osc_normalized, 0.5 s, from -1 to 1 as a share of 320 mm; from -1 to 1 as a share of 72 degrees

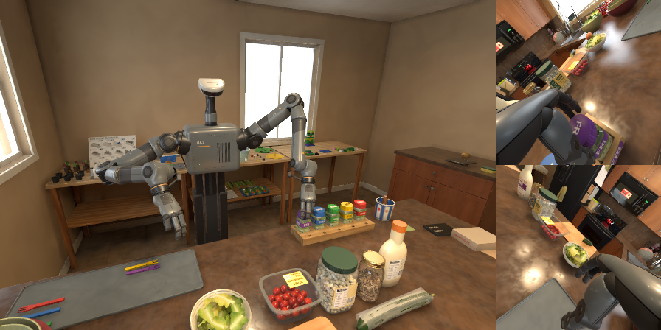R 520 -217 203, 1 1 -100, 94 35 1, 70, tips 17 3 124, 27 90 125, 6 90 125, -13 40 67. L 426 368 127, 0 0 -100, -92 39 0, 70, tips 17 -3 124, 28 -90 125, 6 -90 125, -13 -40 66. Base. Camera 1308 -195 701, -90 29 -32, 30 95 1

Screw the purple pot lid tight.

[-0.001, -0.001, 0.000, 0.000, 0.000, 0.000, -0.47, 0.000, 0.000, 0.000, 0.000, 0.000, 0.000, 0.000, 0.000, 0.000, 0.000, 0.000, 0.000, 0.000, -0.002, 0.000, 0.000, 0.000, 0.000, -0.13, 0.000, -0.024, 0.000, 0.001, 0.023, 0.000, 0.000, 0.026, 0.000, 0.000, 0.000, 0.000, 0.000, 0.000, 0.000]
